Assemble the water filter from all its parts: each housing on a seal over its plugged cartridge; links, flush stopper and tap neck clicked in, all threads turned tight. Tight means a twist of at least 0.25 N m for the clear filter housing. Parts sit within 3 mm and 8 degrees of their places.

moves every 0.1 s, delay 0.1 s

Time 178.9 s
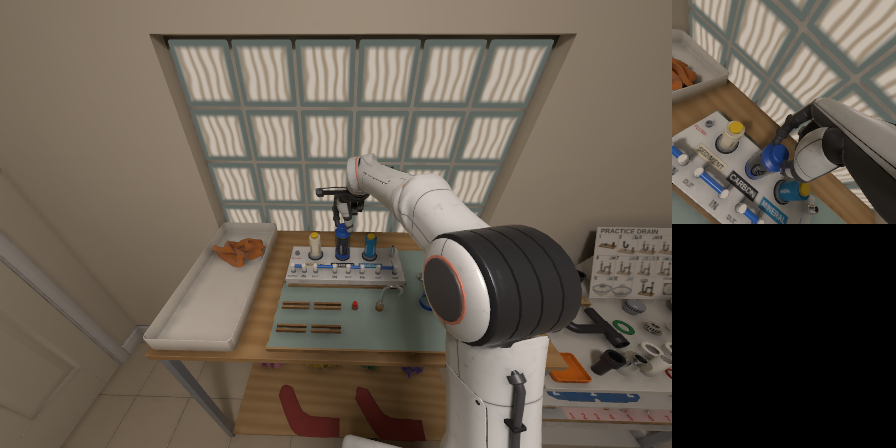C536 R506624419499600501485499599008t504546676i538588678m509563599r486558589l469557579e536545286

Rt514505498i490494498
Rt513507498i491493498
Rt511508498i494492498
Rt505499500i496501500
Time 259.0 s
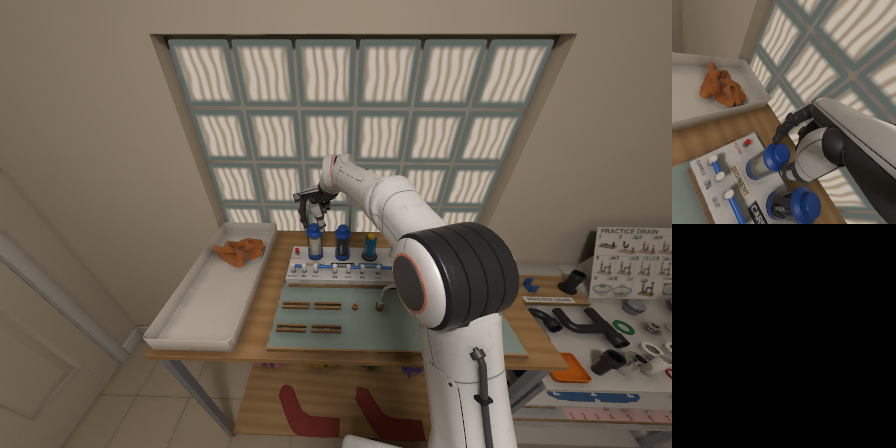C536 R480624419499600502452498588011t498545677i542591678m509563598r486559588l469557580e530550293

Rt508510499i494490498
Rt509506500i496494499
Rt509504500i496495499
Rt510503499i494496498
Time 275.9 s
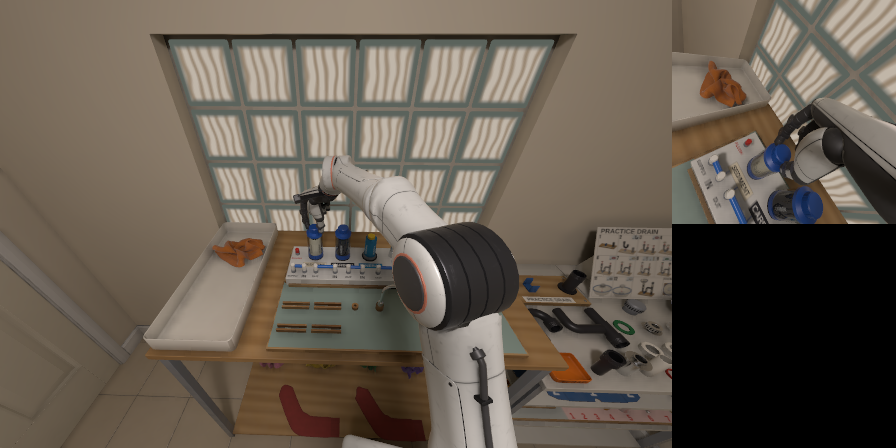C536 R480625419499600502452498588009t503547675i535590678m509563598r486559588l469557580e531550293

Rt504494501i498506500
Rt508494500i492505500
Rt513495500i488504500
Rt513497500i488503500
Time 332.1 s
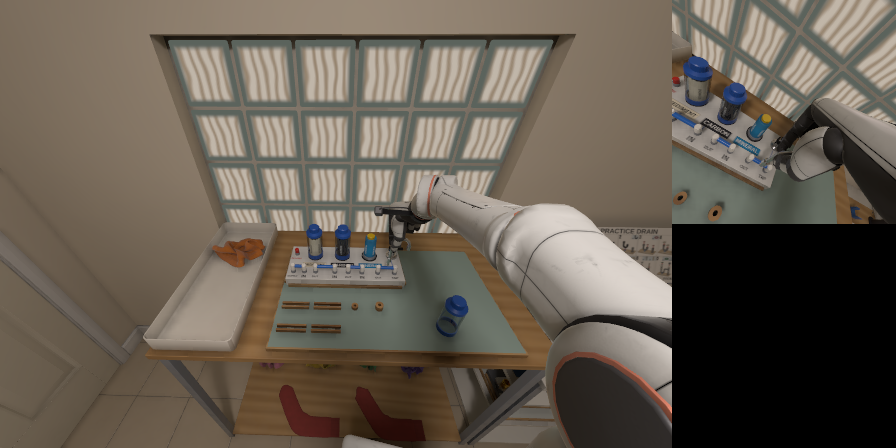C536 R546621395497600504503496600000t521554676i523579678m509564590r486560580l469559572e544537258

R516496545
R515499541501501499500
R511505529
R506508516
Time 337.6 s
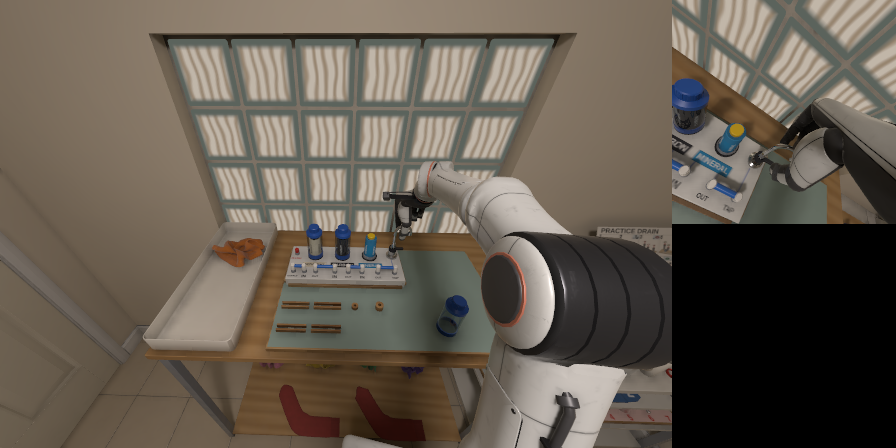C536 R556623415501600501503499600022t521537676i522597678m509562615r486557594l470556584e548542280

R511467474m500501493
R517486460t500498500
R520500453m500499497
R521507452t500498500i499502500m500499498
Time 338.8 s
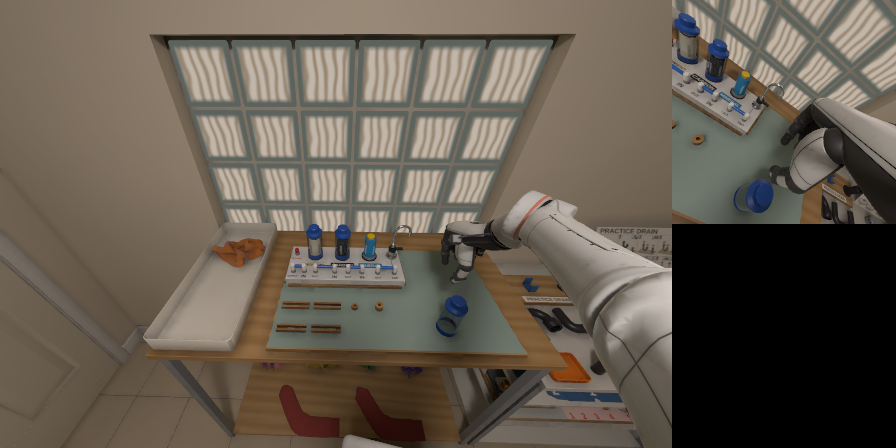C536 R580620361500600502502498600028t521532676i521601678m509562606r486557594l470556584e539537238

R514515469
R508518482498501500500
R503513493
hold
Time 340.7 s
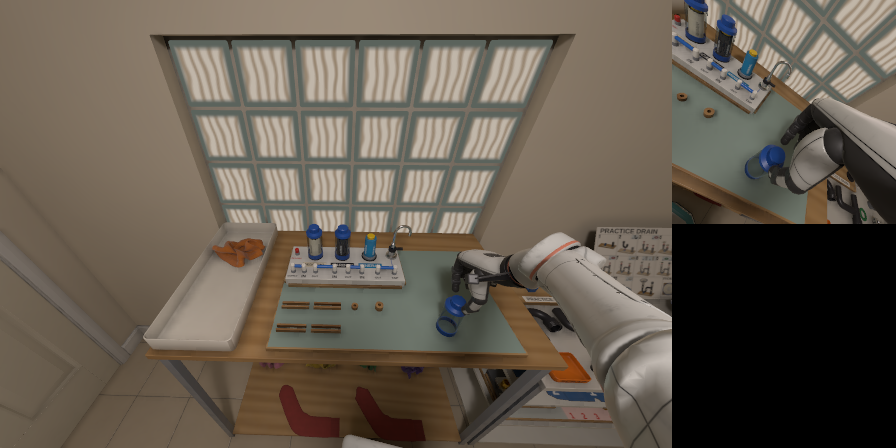C536 R583633349500600500503500600028t522532676i522600678m509562606r486557593l470556584e534538233

Rm500500501r500500501
hold
hold
R500500500t500504500i500495500
hold
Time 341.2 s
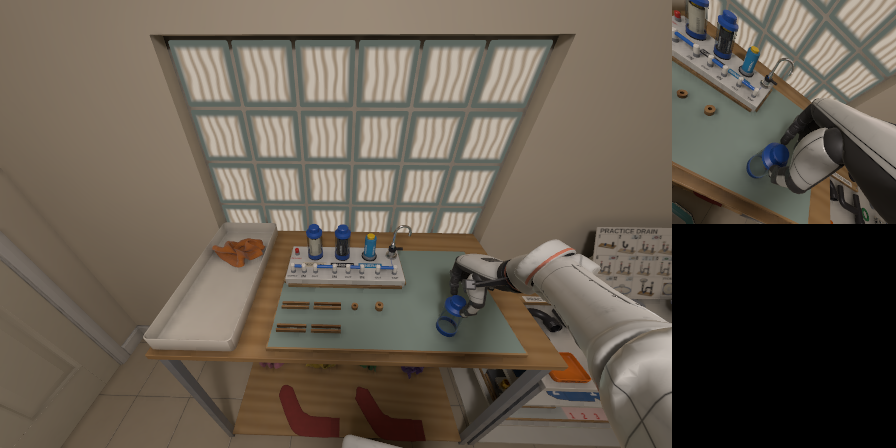C536 R583635349500600500503500600027t522533676i522600678m509562606r486557594l470556584e534538234

hold
Rt499503501i499495500
Rt499503501i499495500
Rt500504500i500494500
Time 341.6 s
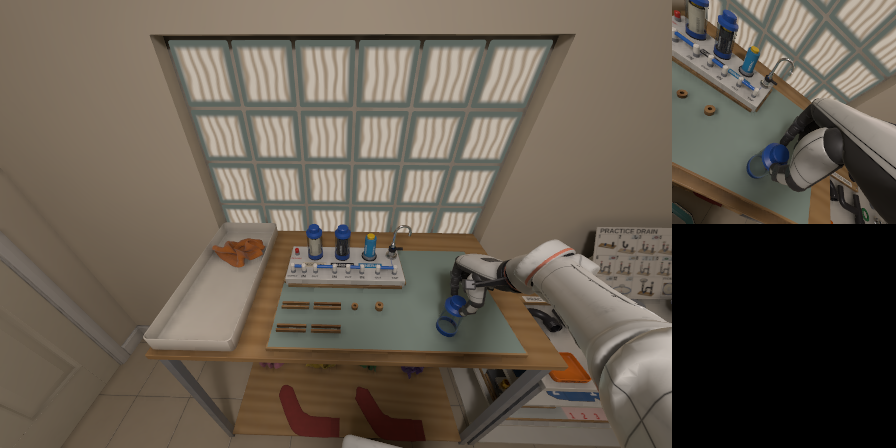C536 R583635349500600500503500600021t522537676i522596678m509562606r486557594l470556584e534538234

Ri500496499
Rt501508498i501491498m500500497r500500497l500500498
Rt501514497i502486496m500499495r500500496l500500496
Rt501516496i502484496r500500496l501501496
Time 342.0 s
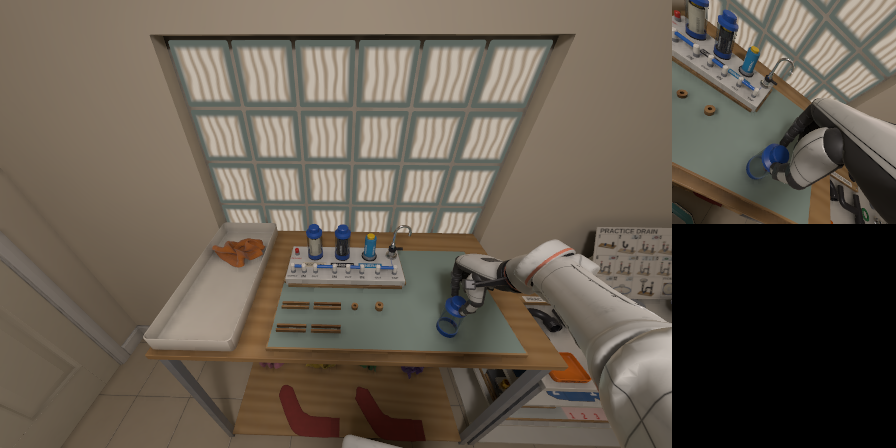C536 R583635349500600500503500600019t521538677i521594679m509562606r486557594l470556584e534538234

Rt501517496i502483496m500500495r500500496l501501496
Rm500500495r500500496l501501497
Rr500500496l501501497
Rm500500496r500501496l500501497
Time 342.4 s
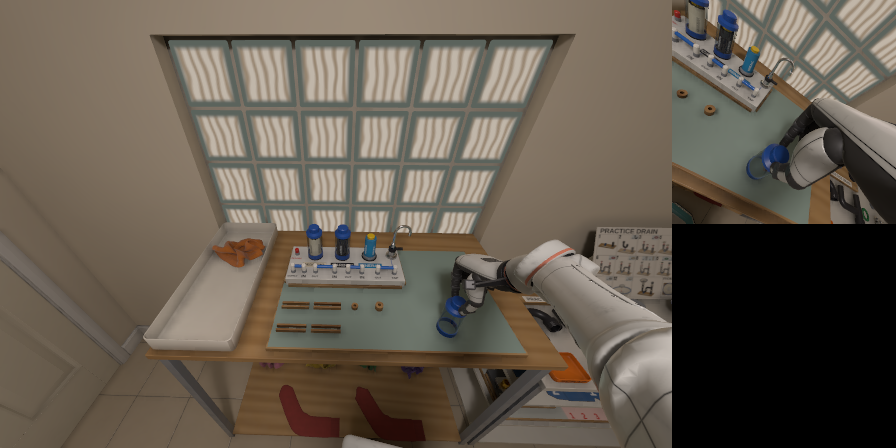C536 R583635349500600500503500600017t521539677i521592679m509562599r486557588l470557579e534538234

Rm500500496r499501496l500501497
R499495502
R496485505m500500496r499501496l500501497
R489478515
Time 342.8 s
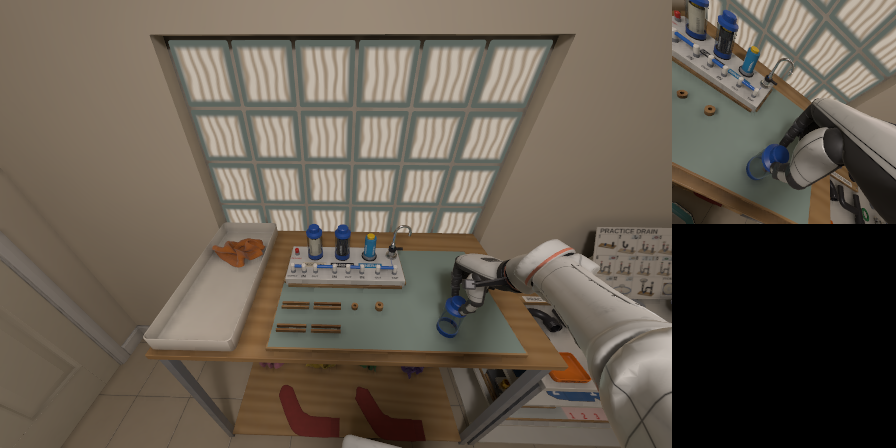C536 R583635349500600500503500600017t521539677i521592679m509561594r486558584l470558575e534538234

R480477527500499500500m500501497l500501498
R474478536m500502498r500502498
R472478538
R472477537
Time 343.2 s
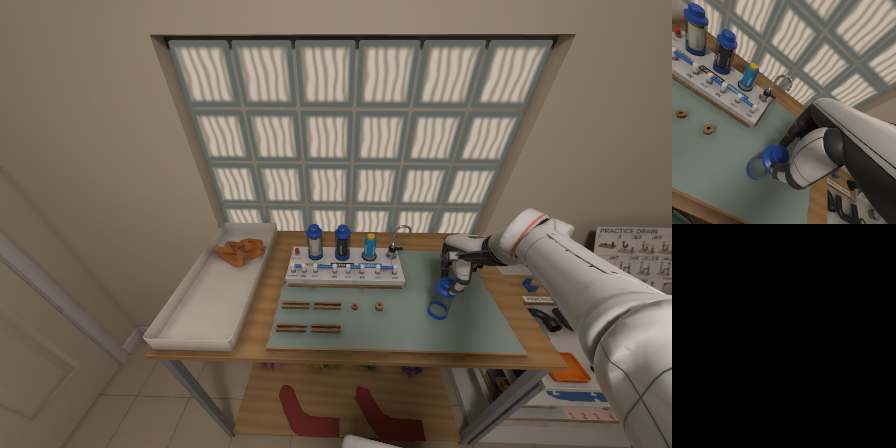C536 R575625360501600500503500600018t521539677i521592679m509563590r486559581l469559573e538537236

R472477537
R472478537
R473478537
R472477538
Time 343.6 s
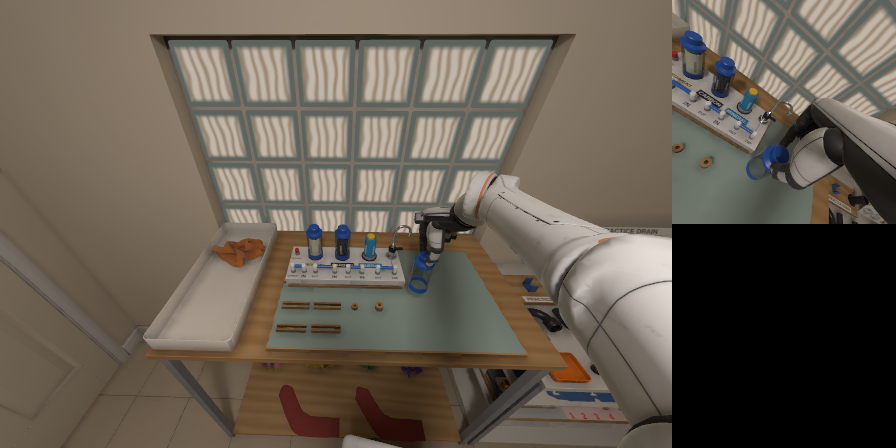C536 R563615376501600499503501600018t521539677i521592679m509563590r486560580l469560573e543536244

R472477537
R472477537
R473477537
R473478537
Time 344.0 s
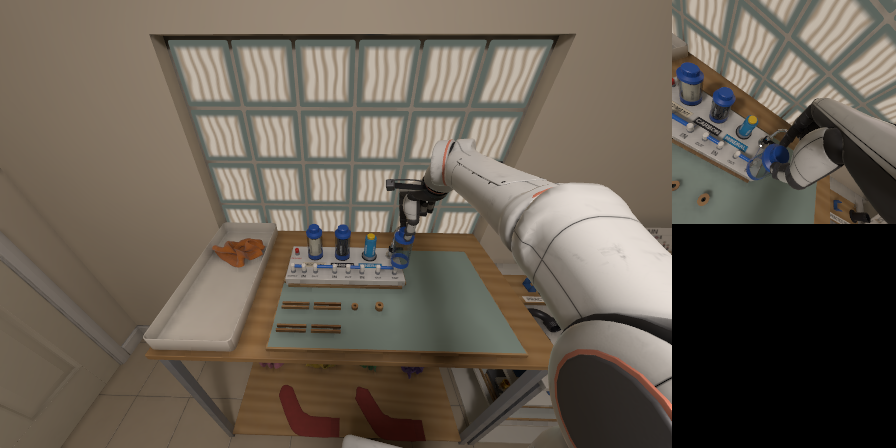C536 R551605393501600500503500600018t521539677i521592679m509563590r486560580l469560573e545537258

R473478537
R473479536
R473481536
R478492528
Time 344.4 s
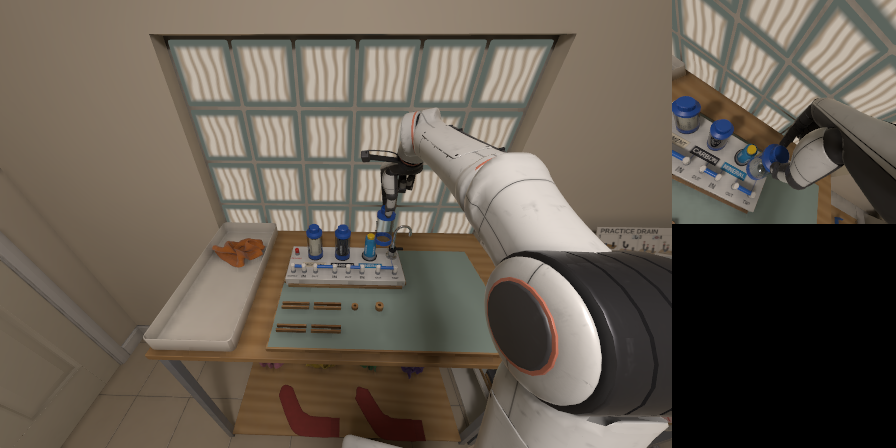C536 R538596410501600500503500600018t521539677i521592679m509563590r486560580l469560573e543540274

R488507515
R497512504
R501506499
hold
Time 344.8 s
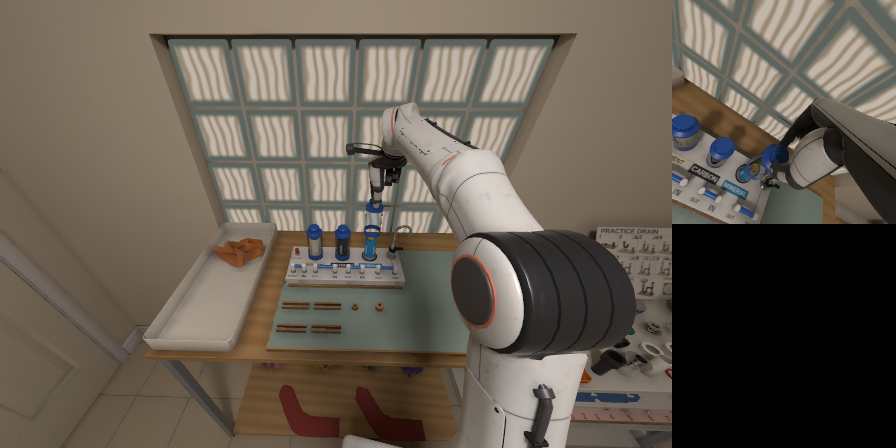C536 R532596418501600500503500600018t521539677i521592679m509564590r486560580l469560573e542543282

hold
hold
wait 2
R501498498
hold
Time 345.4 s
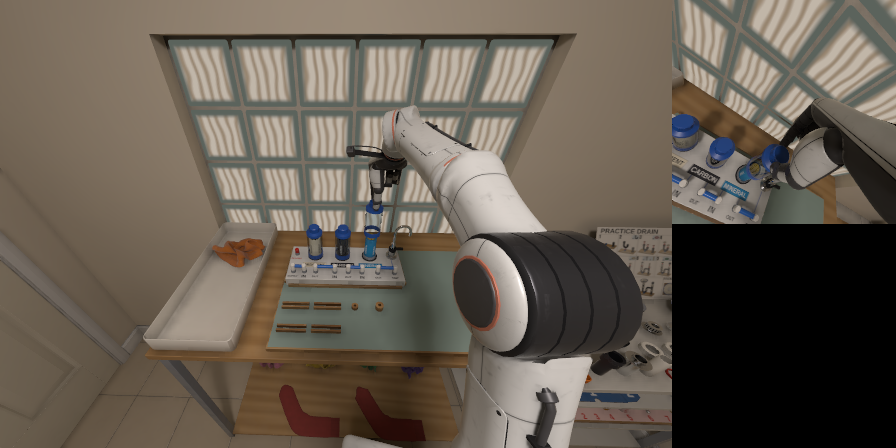C536 R532597418500600501503499600018t521539677i521592679m509564590r486560580l469560573e542543282

hold
hold
R501507499
R500517498
R500526498
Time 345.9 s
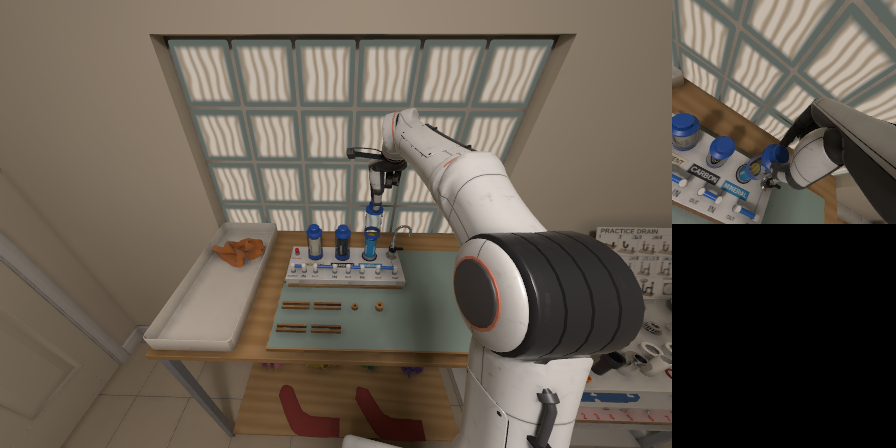C536 R532600418500600501503499600018t521539677i521592679m509564590r486560580l469560573e542543282

R501529498501500500500
R501530498
R501529498
R501523498
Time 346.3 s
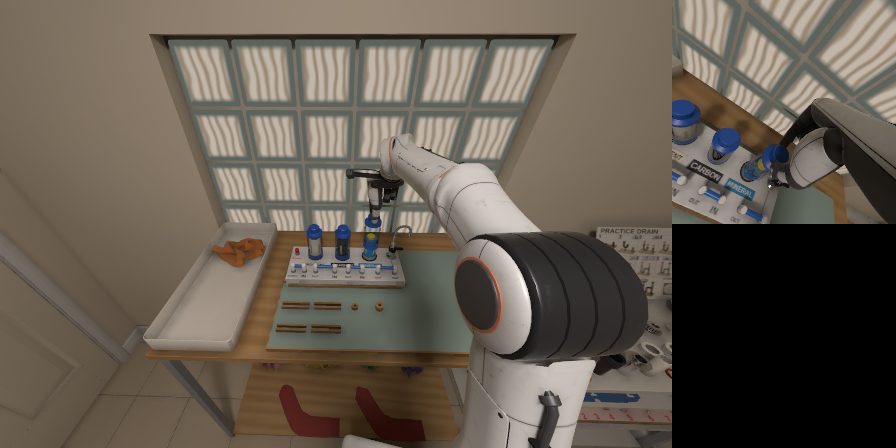C536 R532613418500600501503499600018t521539677i521592679m509564590r486560580l469560573e542543281

R501514499
R500505499
hold
hold
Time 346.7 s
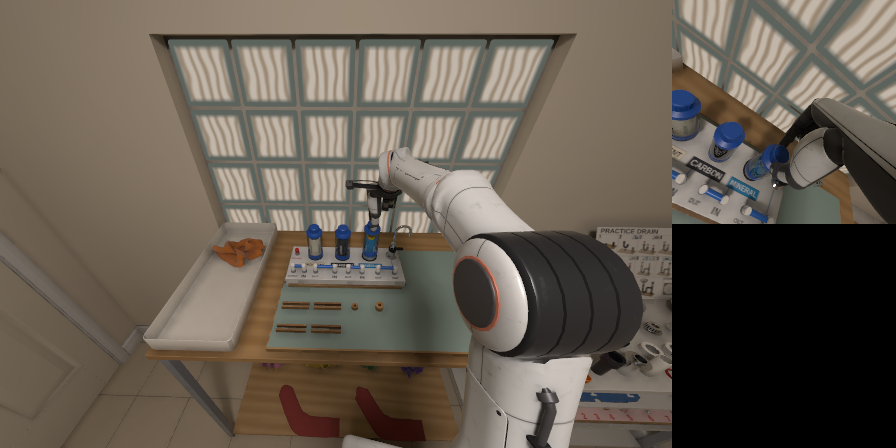C536 R532619418500600501503499600018t521539677i521592679m509564590r486560580l469560573e542543282

hold
R501503499
R501507499
R501508499
R501506499
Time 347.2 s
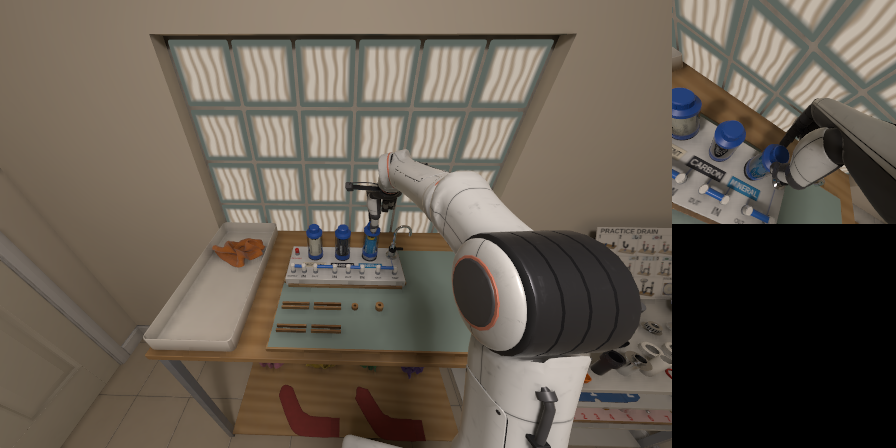C536 R532621419500600501503499600018t521539677i521592679m509564590r486560580l469560573e542543282

hold
hold
Rt500507499i501493499m500500501r500500501l500500501
Rt500499500i500501500m500500503r500499502l500499502
Rt500495500i501505500m500500504r500499503l501499503
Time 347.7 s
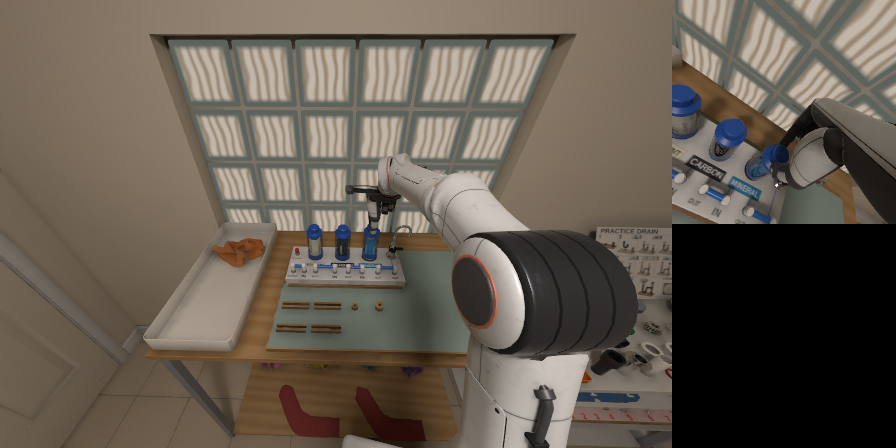C536 R532623419500600501503499600019t521538677i521593679m509563590r486560580l469560573e542543283

Rt494496500i505503500m500500504r500499503l501499503
Rt486500500i513499500m500500503r500500503
Rt480507500i519493500m500499503r500500503l500500502
Rt481511500i518490500
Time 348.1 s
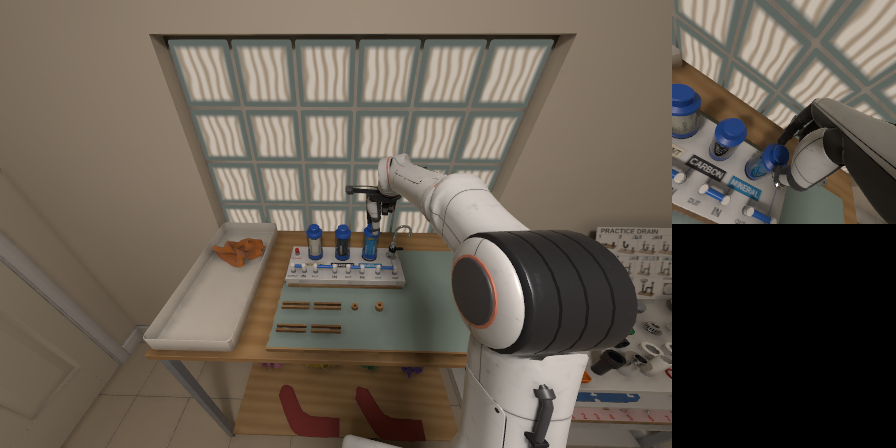C536 R532623419500600501503499600023t512535677i530595679m509563595r486559584l469558576e542543283

Rt490511499i509490499m500500502r500499502l501500502
Rt500511500i500491499m500500502
Rt507510499i494490498r500500501
Rt509506500r500500501l500500501
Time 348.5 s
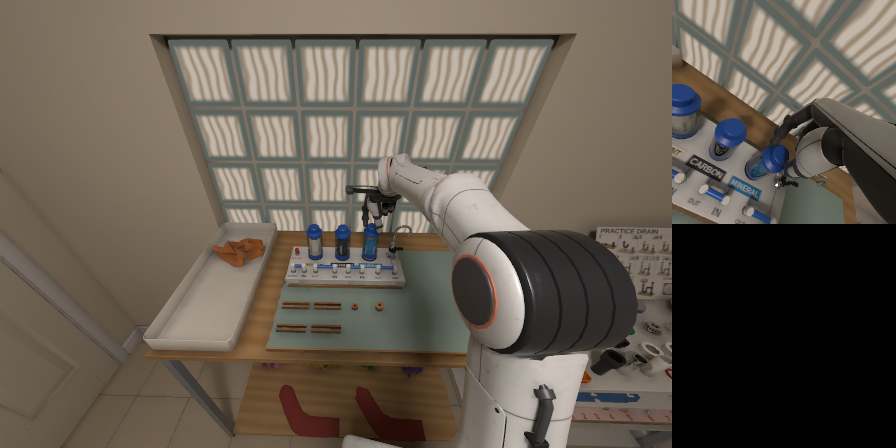C536 R532623419500600501503499600004t499548677i542583678m509563597r486558587l470558578e542543283

Rt509505500m500500501
Rt510504500i495496498r500500501
Rt511503500i493497498
Rt512503499i491497498
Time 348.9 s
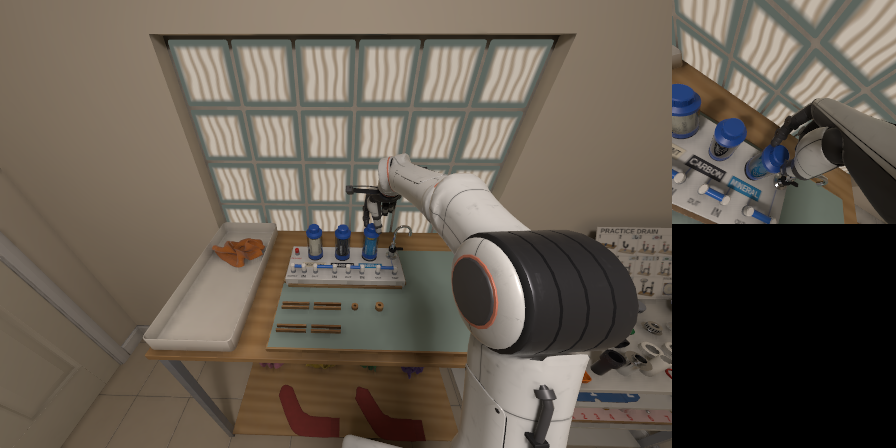C536 R532623419500600501503499600006t502546677i540585679m509563599r486558588l469558579e542543283

Rt514503499i491496498m500500501
Rt514504498i490495497
Rt514506498i491494498r500500501l501500501
Rt513508498i493493498
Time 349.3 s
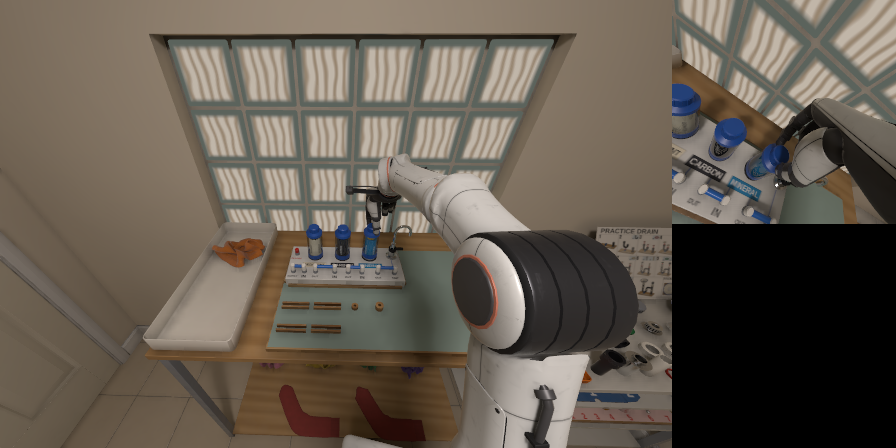C536 R532623419500600501503499600016t512540677i528591679m509563599r486558588l469558579e542543282

Rt508500500i495500500
Rt505498500i497502500
Rt503496500i499504500
R500499499t498497499i502503499
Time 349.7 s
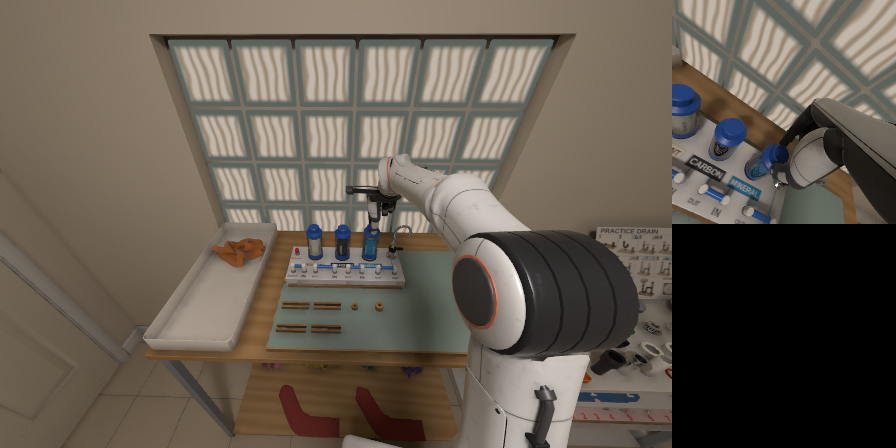C536 R532623419500600501503499600021t521537677i521594679m510563599r486558589l470558580e542543282

Rt489499500i510501500
Rt481505500i517495500
Rt480510500i519491500
Rt487511499i513490499
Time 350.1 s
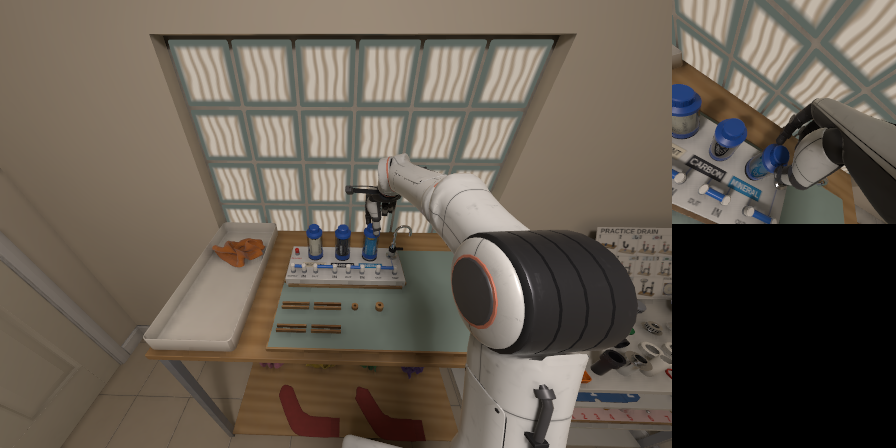C536 R532623419500600501503499600020t507537677i535594679m509563600r486558589l470558580e542543283

Rt497511499i504491499
Rt505510500i497490499
Rt508510500i494490498
Rt508506501i495494499
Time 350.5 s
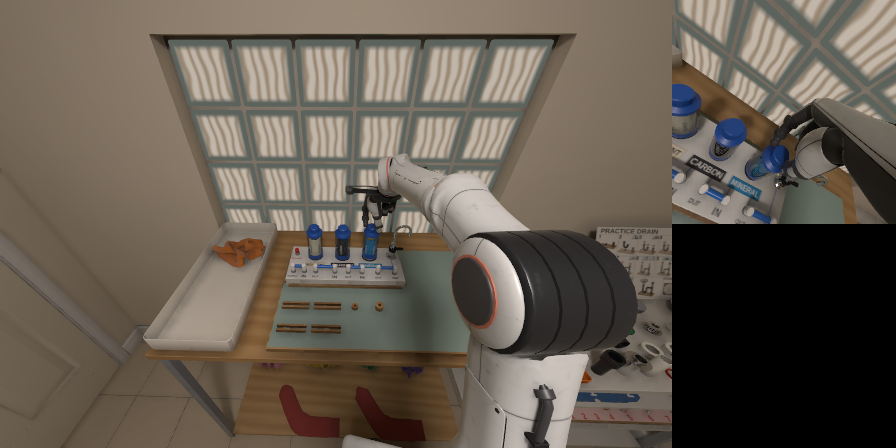C536 R532623419500600501503499600004t500548677i542583678m509563600r486558589l470558580e542543283

Rt509505500i495495498
Rt510503499i494496498
Rt512503499i492497498
Rt514503499i491497498
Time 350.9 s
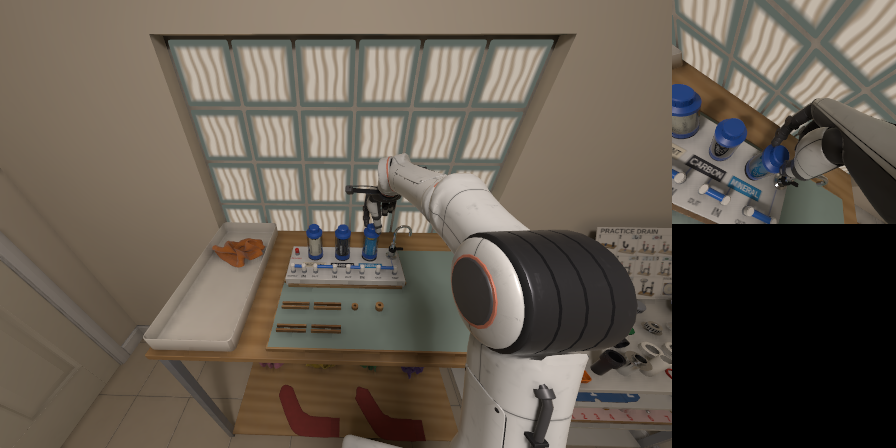C536 R532623419500600501503499600008t502545677i539586679m509563600r486558589l470558580e542543283

Rt515504499i490496498
Rt515506498i491495497
Rt513508498i491493498
Rt510509498i494492498
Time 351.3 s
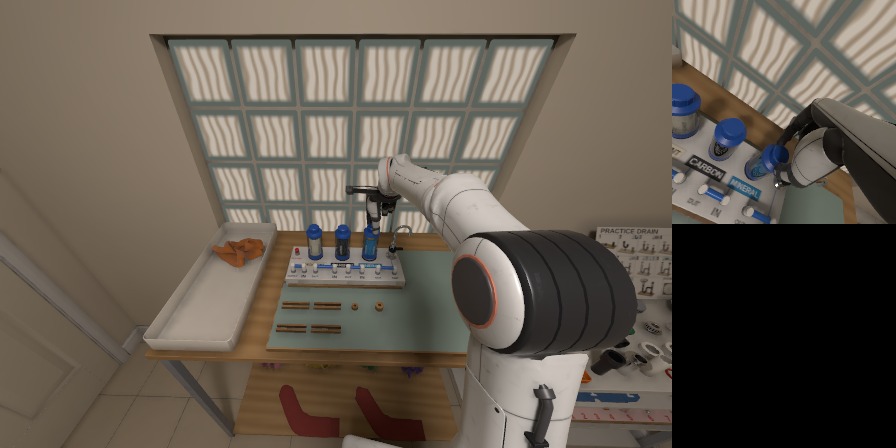C536 R532623419500600501503499600017t515539677i527592679m509563600r486558589l470558580e542543283

Rt505499500i496501500
Rt503496500i499504500
Rt501496500i501504500
Rt494498500i507502500
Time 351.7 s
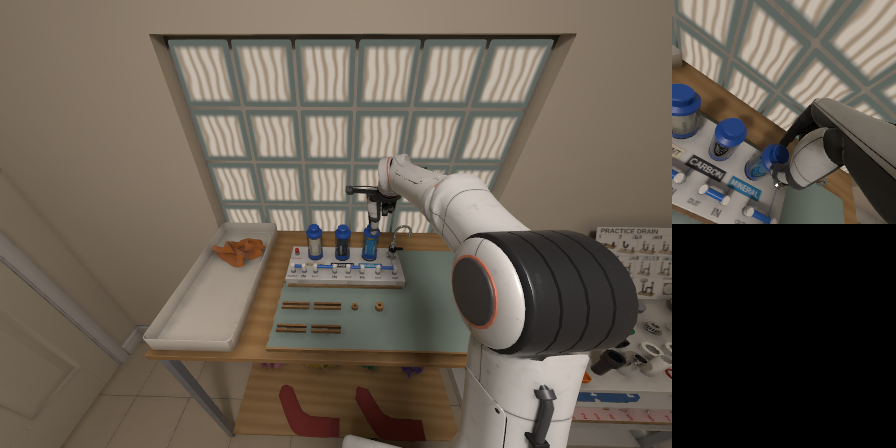C536 R532623419500600501503499600021t521536677i521595679m510563600r486558589l470558580e542543283

R501500499t485503500i515498500
Rt479508500i519492500
Rt482511499i516490499
Rt492510499i507490499
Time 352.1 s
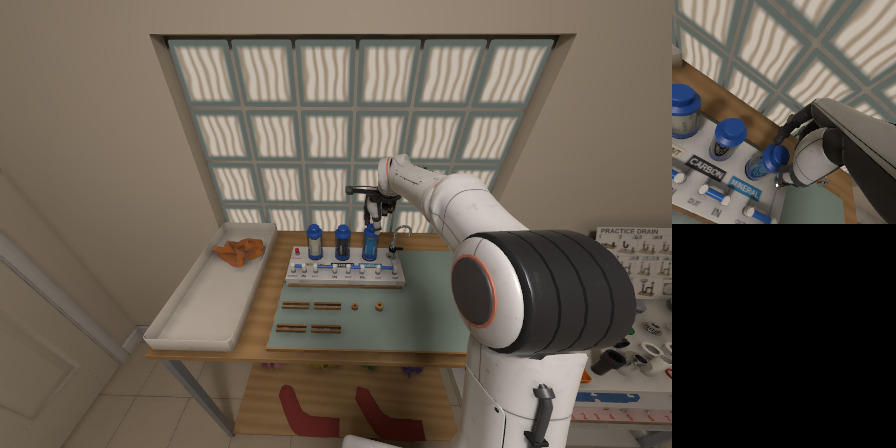C536 R532623419500600501503499600017t503539678i539591679m509563600r486558589l470558580e542543283

Rt502510499i499491498
Rt507510500i494490499
Rt509506500i495493499
Ri495495499
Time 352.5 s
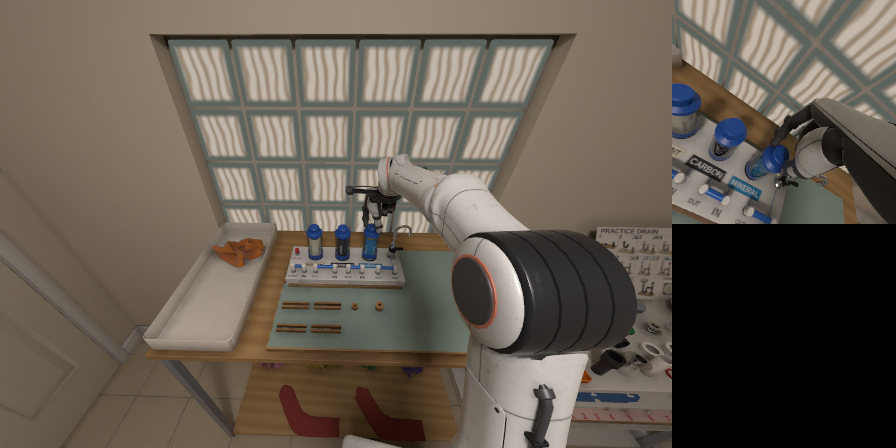C536 R532623419500600501503499600004t500548677i541583679m509563600r486558589l470558580e542543283

Rt510504500i495496498
Rt511503500i493497498
Rt513503499i492497498
Rt514504499i490497498
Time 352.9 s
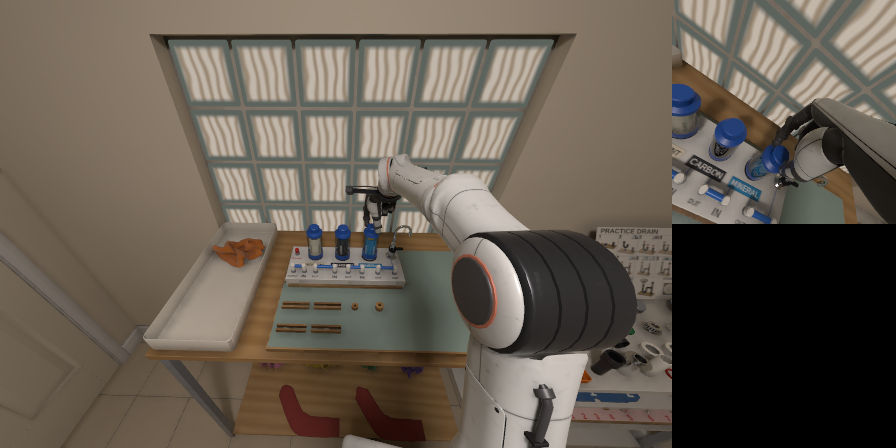C536 R532623419500600501503499600009t504544677i537586679m509563600r486558589l470558580e542543283

Rt515505498i490496497
Rt515507498i491494498
Rt513508498i493493498
Rt506500500i495500500
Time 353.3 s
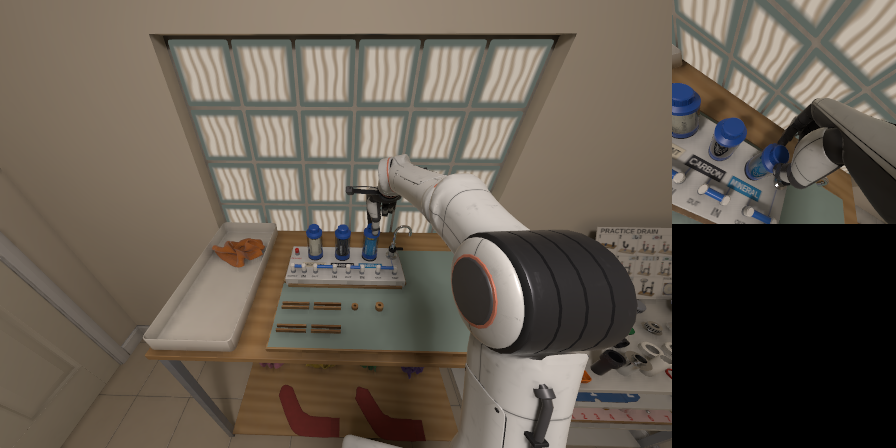C536 R532623419500600501503499600018t516539677i525592679m509563600r486558589l470558580e542543283

Rt503497500i498503500
Rt501496500i499504500
Rt497497499i504503499
Rt489501500i512500500
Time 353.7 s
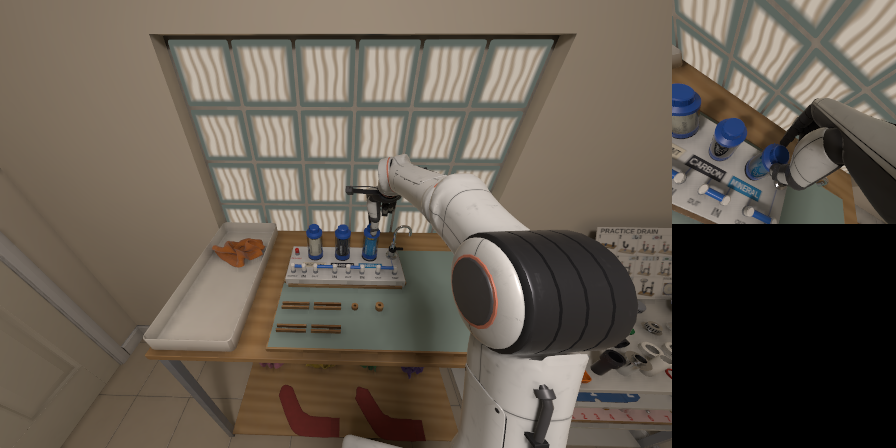C536 R532623419500600501503499600023t520535677i521595679m510563600r486558589l470558580e542543283

Rt481506500i518495500
Rt480511500i518490500
Rt488511499i511490499
Rt499511499i502490499
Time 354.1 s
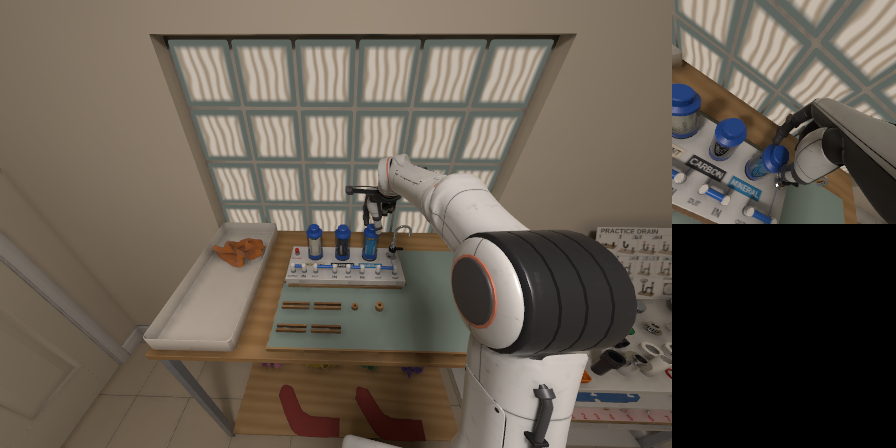C536 R532623419500600501503499600013t499542677i542589679m509563600r486558589l470558580e542543283

Rt506510500i495490499
Rt508509500i494491499
Rt508505500i495494498
Rt509504500i495496498
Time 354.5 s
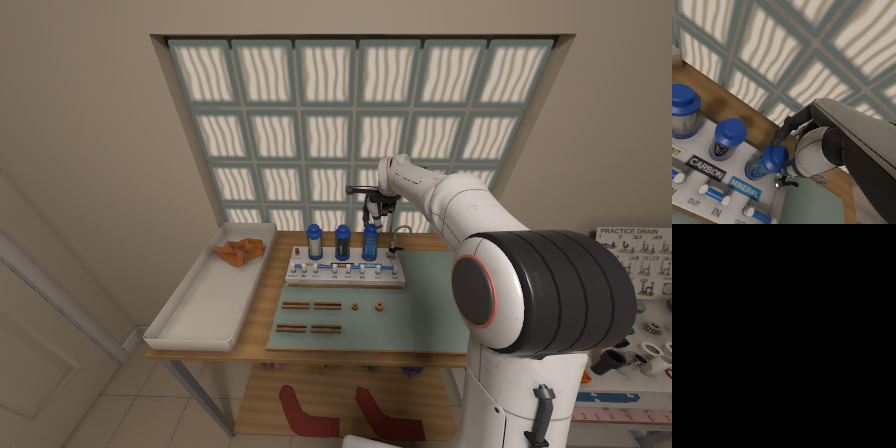C536 R532623419500600501503499600004t500548677i541583679m509563600r486558589l470558580e542543283

Rt511503500i494497498
Rt512503499i492497498
Rt514503499i491497498
Rt515504498i491496497
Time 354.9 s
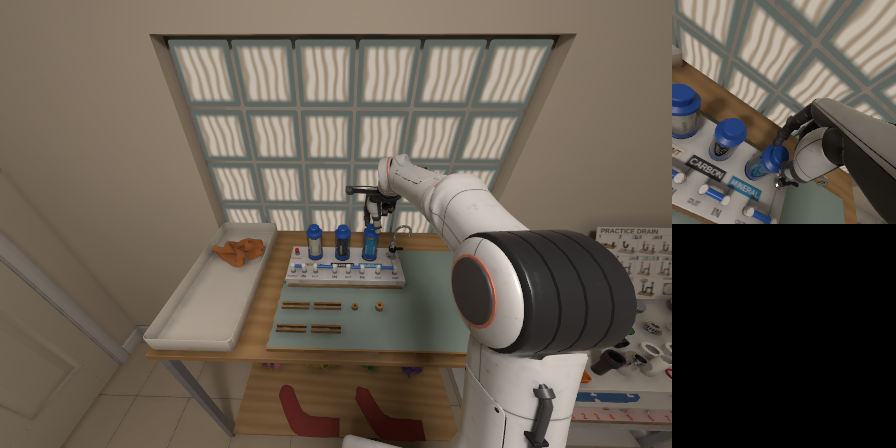C536 R532623419500600501503499600011t505543677i535588679m509563600r486558589l470558580e542543283

Rt515506498i491495498
Rt513508498i492493498
Rt511509498
Rt505499500i497502500
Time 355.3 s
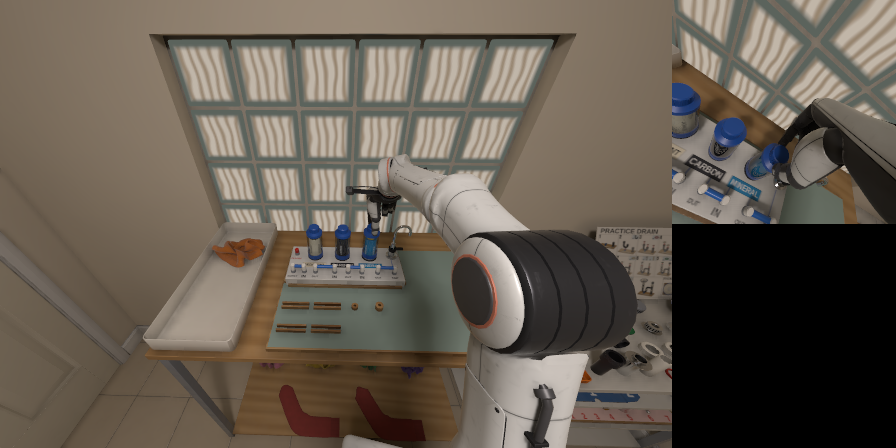C536 R532623419500600501503499600018t518538677i523592679m509563600r486558589l470558580e542543283

Rt502496500i499504500
Rt499496500i501504500
Rt492499500i508502500
Rt483504500i516497500
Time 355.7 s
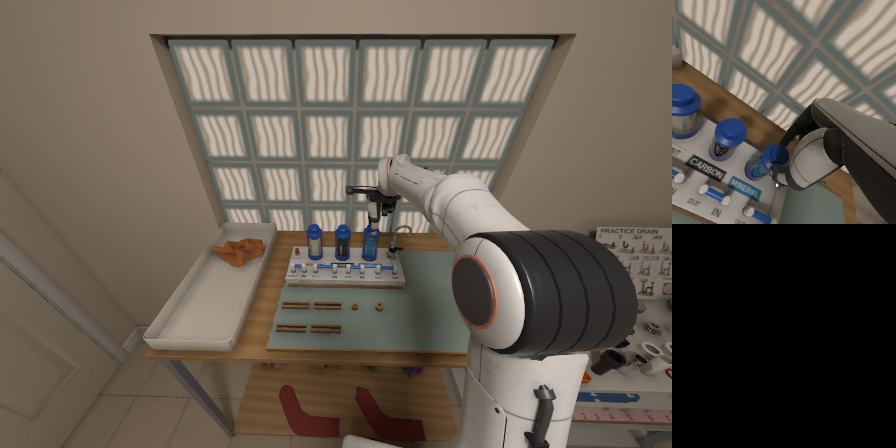C536 R532623419500600501503499600024t520535677i522596679m510563600r486558589l470558580e542543283

Rt480509500i520491500
Rt485511499i515489499
Rt495511499i505490499
Rt503510499i497491498
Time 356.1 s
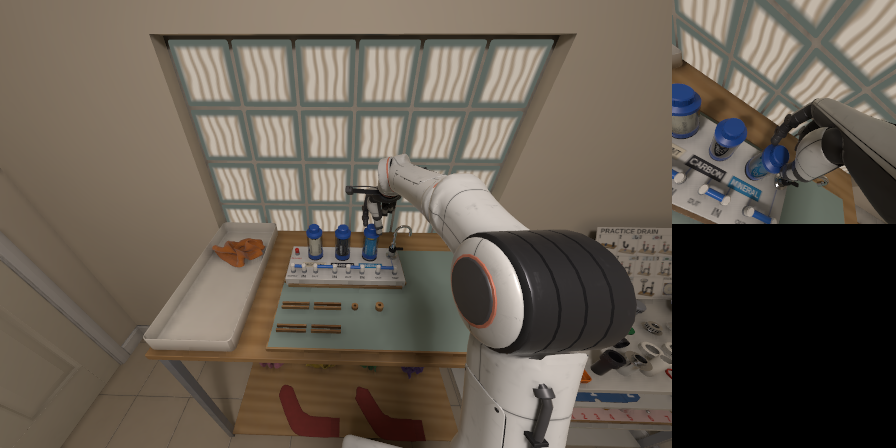C536 R532623419500600501503499600010t498544677i544587679m509563600r486558589l470558580e542543283

Rt507510500i494491499
Rt508506501i495494499
Rt509505500i495495499
Rt510504500i494496498
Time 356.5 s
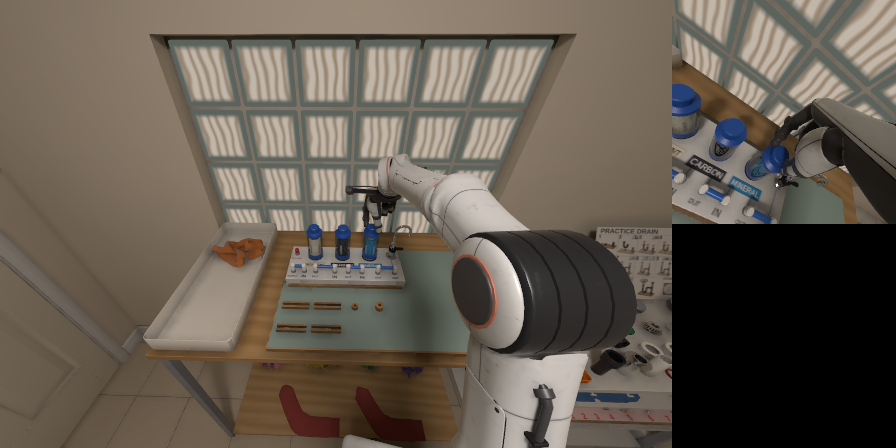C536 R532623419500600501503499600005t500547677i541583679m509563600r486558589l470558580e542543283

Rt512503499i493497498
Rt513504498i491497497
Rt514504498i490496497
Rt514506498i490495498
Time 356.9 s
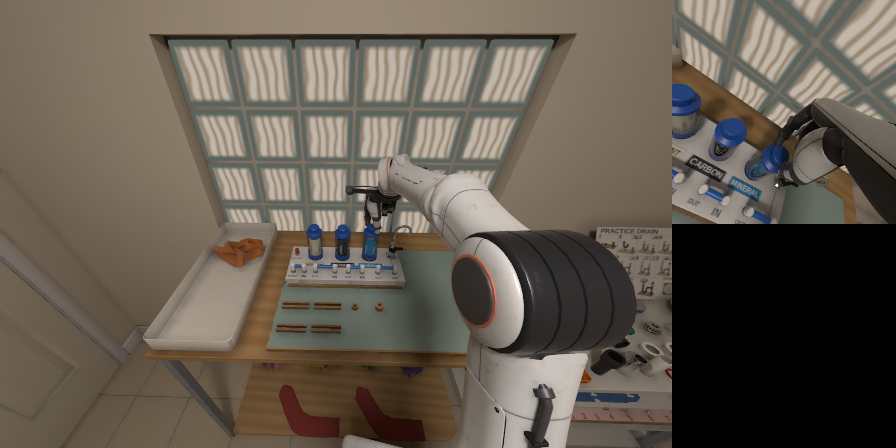C536 R532623419500600501503499600012t506543677i535588679m509563600r486558589l470558580e542543283

R500499498t513507498i492494498
Rt511509498i494493498
Rt506499500i496501500
Rt503497500i498504500
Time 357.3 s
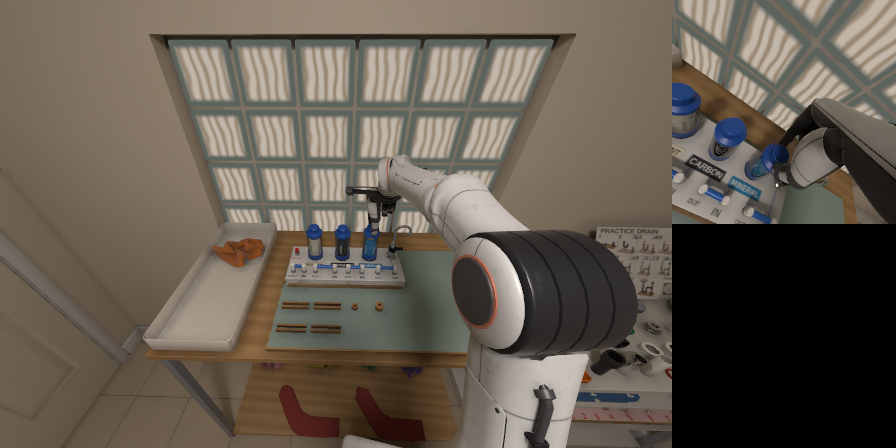C536 R532624419500600501503499600018t519539677i522592679m509563600r486558589l470558580e542543283

Rt502496500i500504500
Rt496497500i506503500
Rt487501500i514499500
Rt480507500i519493500
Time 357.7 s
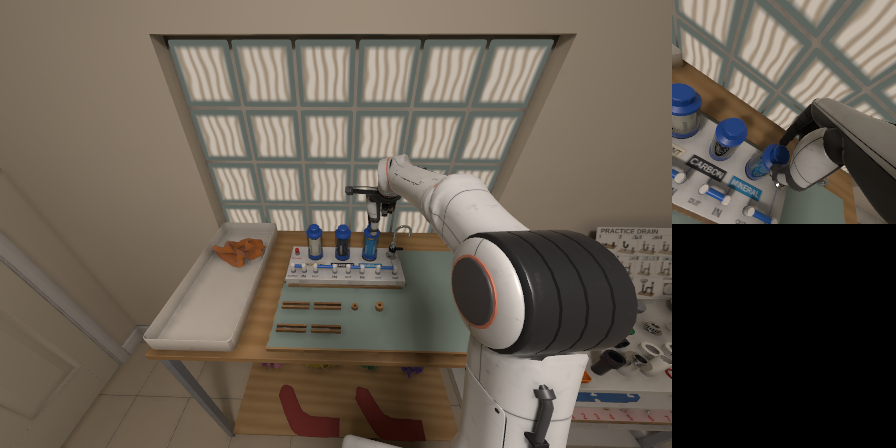C536 R532623419500600501503499600024t518535677i525596679m509563600r486558589l470558580e542543283

Rt481511500i517490500
Rt490511499i509490499
Rt500511500i500490499
R501499499t507510499i495490498
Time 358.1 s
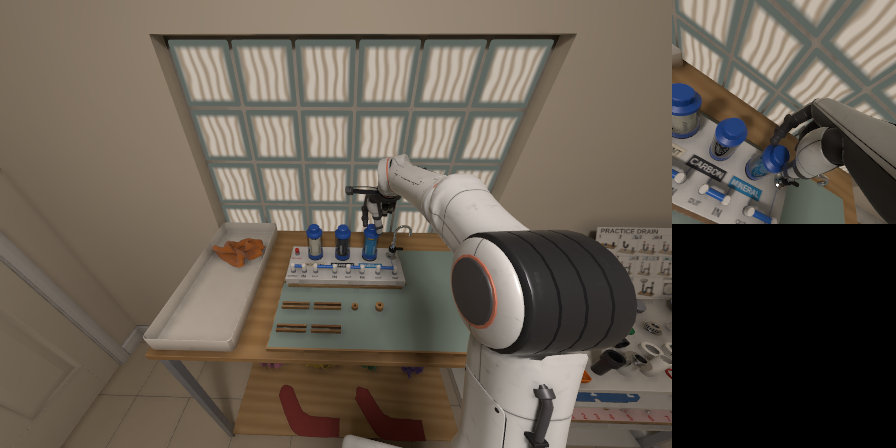C536 R532623419500600501503499600008t498546677i544586678m509563600r486558589l470558580e542543283

Rt509507500i494493499
Rt508505500
Rt509504500i495496499
Rt511504499i494496498
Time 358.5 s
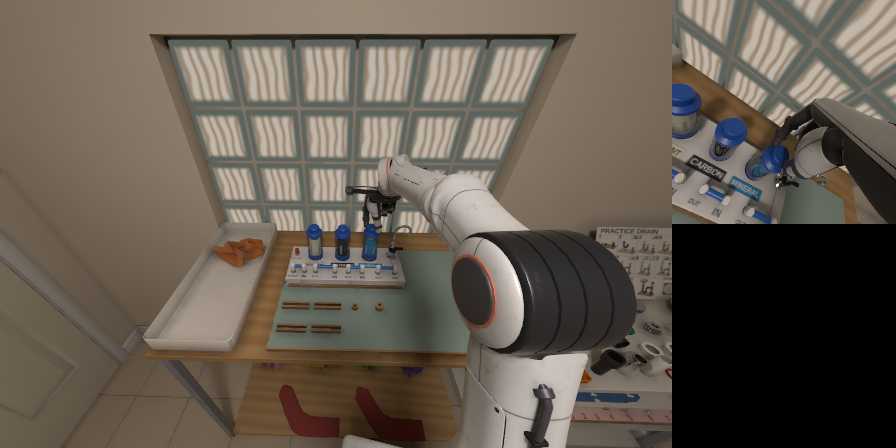C536 R532623419500600501503499600005t501547677i540584679m509563600r486558589l470558580e542543283

Rt513503499i492497498
Rt514504498i490497497
Rt515505498i490496497
Rt514507498i491494498
